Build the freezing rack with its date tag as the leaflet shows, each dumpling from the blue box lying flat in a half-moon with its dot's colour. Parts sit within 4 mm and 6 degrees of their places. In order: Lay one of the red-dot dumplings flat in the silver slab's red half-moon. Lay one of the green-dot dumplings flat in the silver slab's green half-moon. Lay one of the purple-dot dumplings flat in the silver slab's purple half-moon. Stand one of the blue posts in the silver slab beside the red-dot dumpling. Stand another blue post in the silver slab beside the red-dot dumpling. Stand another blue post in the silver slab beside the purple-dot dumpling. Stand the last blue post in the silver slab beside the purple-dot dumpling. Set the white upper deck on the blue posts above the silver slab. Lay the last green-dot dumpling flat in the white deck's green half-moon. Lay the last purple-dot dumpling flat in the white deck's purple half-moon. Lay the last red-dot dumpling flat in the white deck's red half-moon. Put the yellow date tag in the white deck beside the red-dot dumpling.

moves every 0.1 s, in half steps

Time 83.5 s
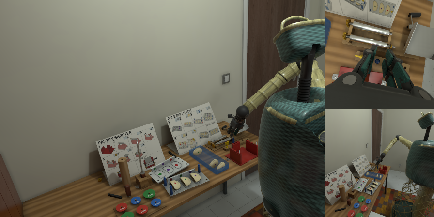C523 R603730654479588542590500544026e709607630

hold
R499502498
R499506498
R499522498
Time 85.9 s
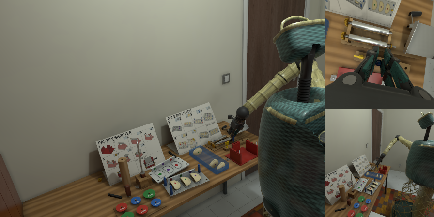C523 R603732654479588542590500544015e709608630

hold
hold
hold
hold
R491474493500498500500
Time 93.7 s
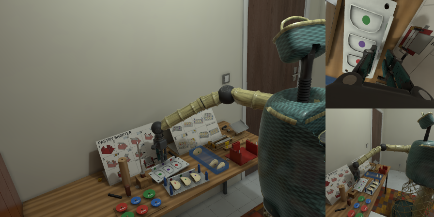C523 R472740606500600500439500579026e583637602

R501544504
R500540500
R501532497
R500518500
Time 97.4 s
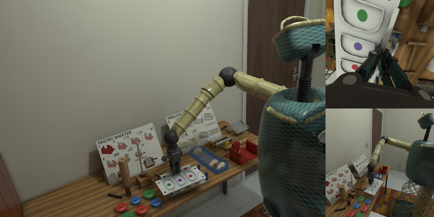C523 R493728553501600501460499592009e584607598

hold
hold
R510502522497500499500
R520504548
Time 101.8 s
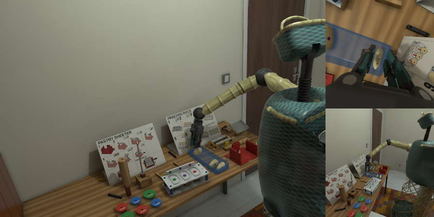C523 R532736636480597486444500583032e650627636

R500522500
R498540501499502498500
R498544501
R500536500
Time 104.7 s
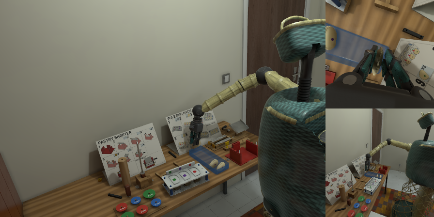C523 R530730635479597487441498581022e650624636

R472466461510474509500
R467460453512470510500
R462456446513468512500
R461456442511466513500
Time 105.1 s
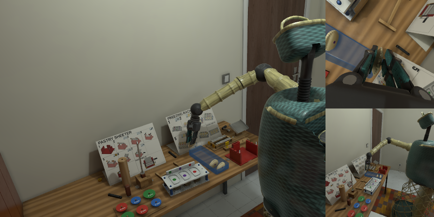C523 R523721624473596491425485564022e648618635

R459460439509466514500
R460462434509468514500
R460466430510468515500
R459470428508466516500
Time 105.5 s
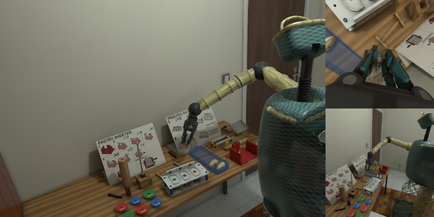C523 R514713609465593490414472542022e644615633

R463474426506466515500e481496495
R465480426505468518500e483498496
R466488423503468518500
R467494420503466518500
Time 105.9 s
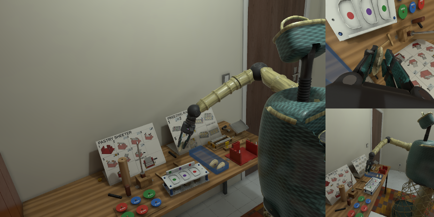C523 R506708592457589484410460518022e640615632

R470500422503466518500
R472506421500468517500
R476514419498468518500
R478520421498466518500
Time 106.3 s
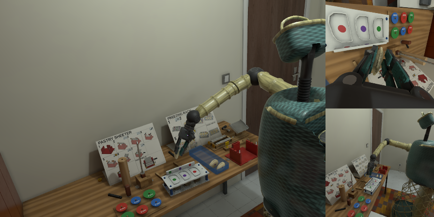C523 R501709577451584474414449498022e635622632

R480528420498468518500
R482536419496468519500
R486540420495468519500
R490542424494468517500
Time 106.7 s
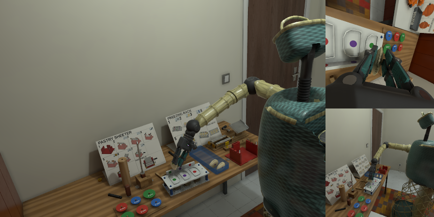C523 R497717557449575458426437477022e630637631

R492536439496474512500
R494526457497482510500
R498514477
hold
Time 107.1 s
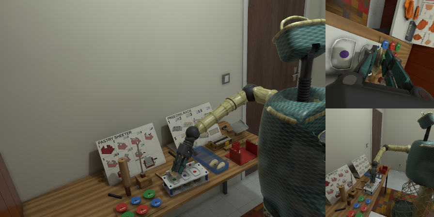C523 R496722549450571451433432470022e627648630

R500502500
hold
hold
hold
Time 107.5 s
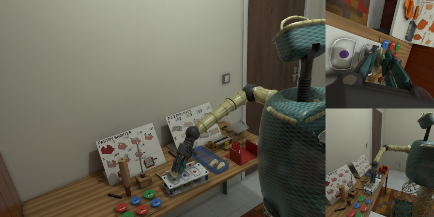C523 R496722549450571451433432470022e627648630

R500516500
R498530501
R496536501
R496532501
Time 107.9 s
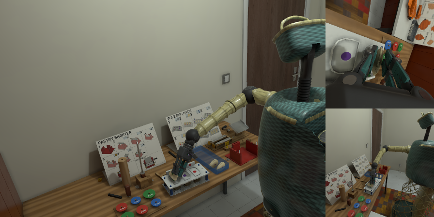C523 R495727550450571451433432470022e627652630

R499526498
R499520498
R500512500501500502500
hold
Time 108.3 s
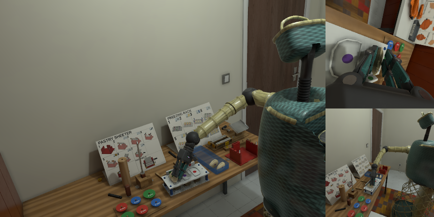C523 R495731550449571451433432470022e626654629

hold
hold
R500502500500500500510
hold
hold
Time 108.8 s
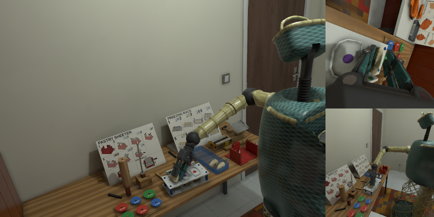C523 R495731550449571451433432470032e627655629

hold
R504500500
R513500506
R521500511
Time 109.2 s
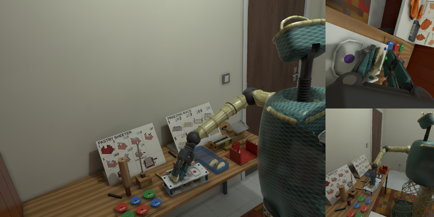C523 R496731550449571451433432470032e628654630

R526500512
R527500509
R524500508
R517500506
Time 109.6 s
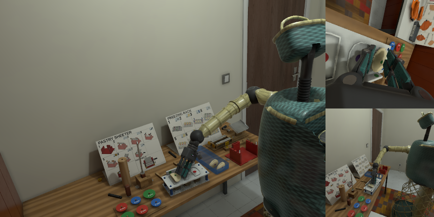C523 R502730553449571451433432470032e634653632

R507502502
R495504498
R484502493
R481500490
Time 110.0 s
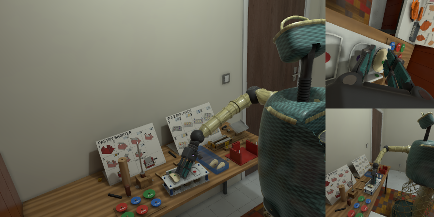C523 R502730552449571451433432470032e633654632

R481500490
R485502495
R493502498
hold
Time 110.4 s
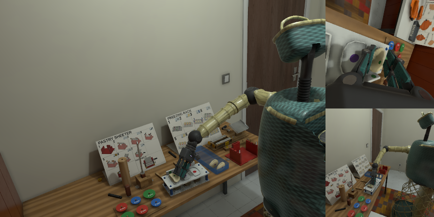C523 R499730551449571451433432470032e630654631

hold
hold
R508480503
R516458507499502498500
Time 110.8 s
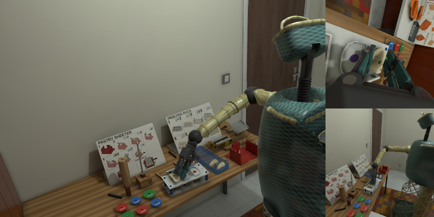C523 R499728551449571451433432470032e631653631

R526446518500506496500
R537446524502512493500
R547464538505522490500
R554486546505528485500
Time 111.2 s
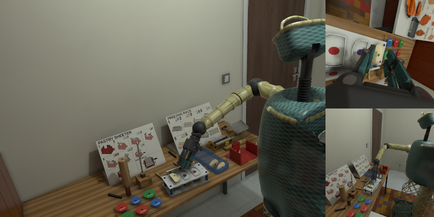C523 R507718557448574458427436476032e638638634

R559500548504530481500
R559504548503532480500
R556506545504532481500
R553510544502530482500
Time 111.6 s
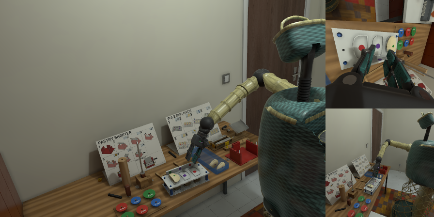C523 R520718568450582472416446494032e647625636

R550514541499530481500
R550516541498532479500
R547518538498532479500
R543518535499530481500
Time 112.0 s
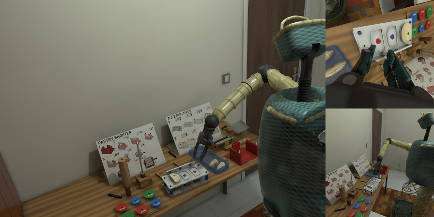C523 R530720576456588481410457513032e653621636

R542522531497530482500
R539524530495532482500
R537524529494532483500
R537524529493532481500e516506502
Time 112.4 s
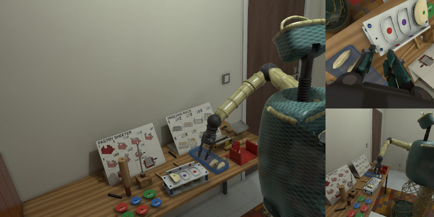C523 R540725584465593488412472538032e657619636

R534526528492530484500e513508501
R531526525490530485500e516506502
R530526523490532485500e516508502
R530526523490532485500
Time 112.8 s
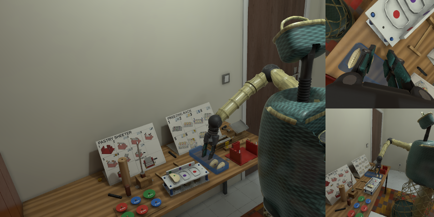C523 R546730589473595488420484557032e661622637

R528526522491530486500
R525526520489528487500
R519522516491524488500
R515516511495516491500
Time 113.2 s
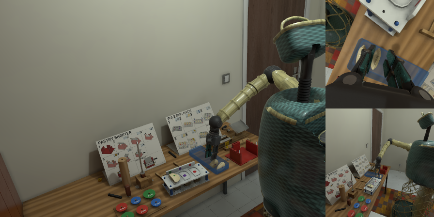C523 R552735594480597486435498576032e664624638

R508508503497508497500
hold
hold
R498502501
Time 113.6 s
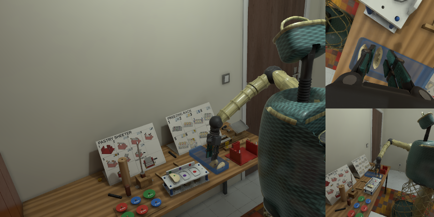C523 R554736595481597485438500578032e665625638

hold
hold
R500502500500500500482
hold
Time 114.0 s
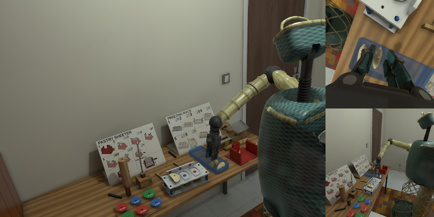C523 R553736595481597485438500578030e664625638

hold
hold
R500512500
R500530500500502500500
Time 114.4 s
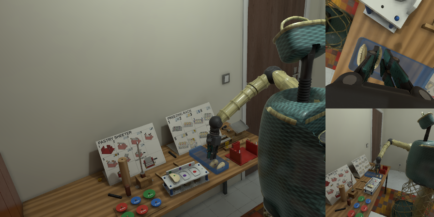C523 R553736595481597485438500578014e664625638

R498538501
R498532501
R501520497
R505510492
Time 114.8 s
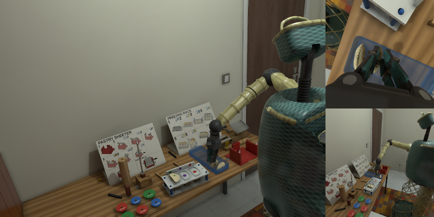C523 R553743595481597485439500579014e663629638

R507504491
R507502491
R505502490
R505502490
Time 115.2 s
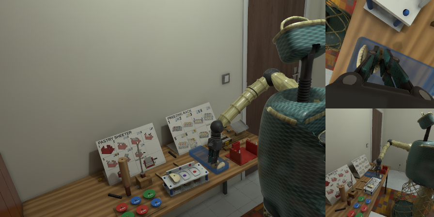C523 R555744593481597485439500579014e663629638

R507502491
R507502491
R504498494
R501490497
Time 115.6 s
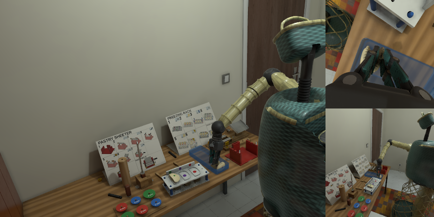C523 R556744591481597485439500579014e664628638

R498478501500500500518
R497470503
R499474503e506486498
R500488500e506496500
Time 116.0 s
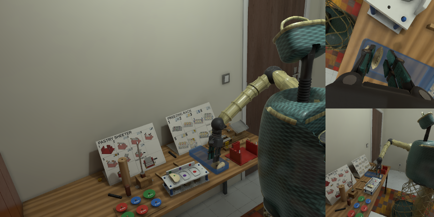C523 R556738592481597485439500579032e665625638

hold
hold
hold
R497504499500506500500
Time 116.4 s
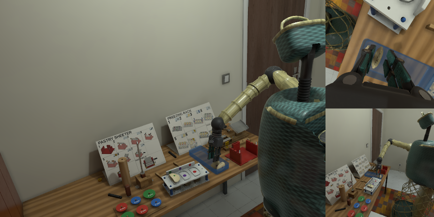C523 R556737592481597485439500579032e665625638

R496508500500514500500
R496516501500516500500
R496522501502516499500
R498530501
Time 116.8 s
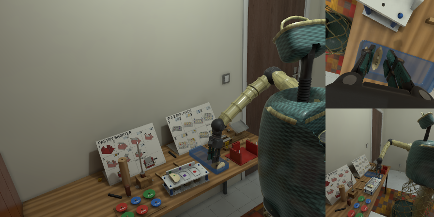C523 R555740592480597487448500585032e664626638

R498534501
R500532500
R499524498
R499514498
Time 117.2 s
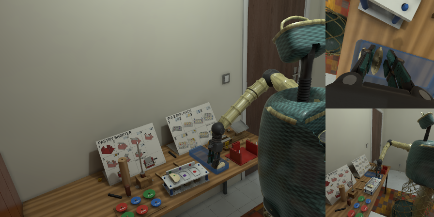C523 R555747592479597488449500586032e662630638

hold
hold
R500500500500502500488
hold
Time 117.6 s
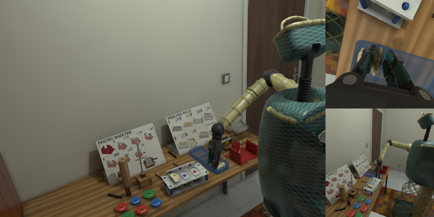C523 R555747592479597488449500586025e662630638

R499502498
hold
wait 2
R500500500
R502490499
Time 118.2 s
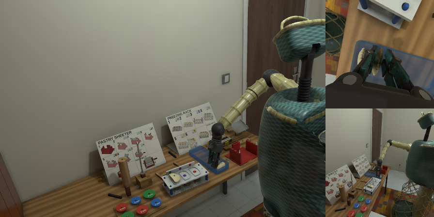C523 R555747592479597488449500586022e662630638

R501474497
R499458498
R499448498
R498446501e521470498
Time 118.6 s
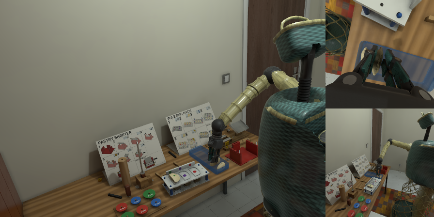C523 R555738592479597488449500586022e664624638

R500454500e516476498
R500474500
hold
hold
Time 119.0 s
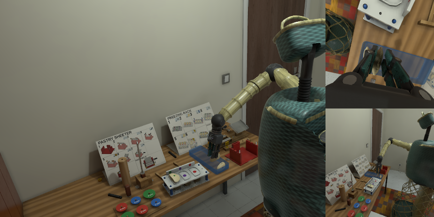C523 R555731592479597488449500586022e666621638

R500502500
R498498501
R489488498496508500500
R476478494492518497500
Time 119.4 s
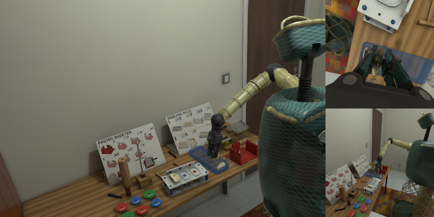C523 R554730592479597487451501587022e666621637

R465470492490526495500
R459464488487530494500
R458464486487532494500
R459468483486534497500
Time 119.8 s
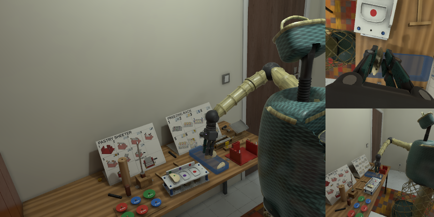C523 R546723589480596483472511595022e660618637

R461472483484534498500
R465478481485534499500
R464480479485534499500
R464482479485534501500
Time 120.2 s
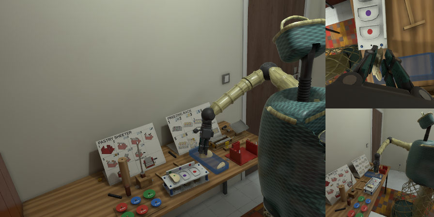C523 R539717586477595478494521598022e656617636

R467486481485534501500
R469488480485534501500
R466490479486532503500
R466494479487532505500
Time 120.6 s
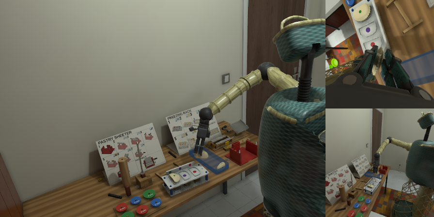C523 R530714581469591474522533592022e652617635

R468496478487534505500
R470498477486534508500
R470502477486534509500e489504498
R472504478488534507500
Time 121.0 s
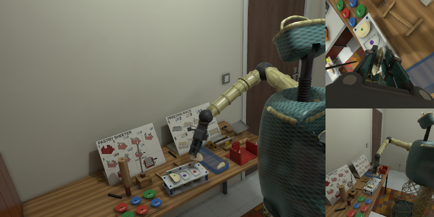C523 R523713576458587474542544579022e649617635

R472506478488534509500
R472510477489534511500
R472514477489532511500
R472516478489532511500e494550507
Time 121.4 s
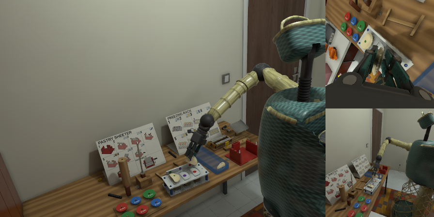C523 R518714571448582478556553564022e644618634

R472518478490534512500
R475522480492534512500
R475524480492534514500
R475524480492532514500
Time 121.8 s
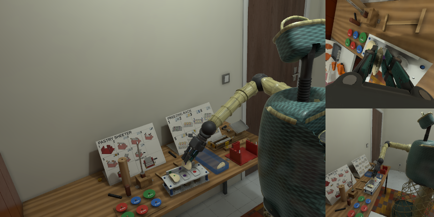C523 R511719566435575488566563542022e644637636

R481520484494526511500
R485514489497520510500
R493510492
hold
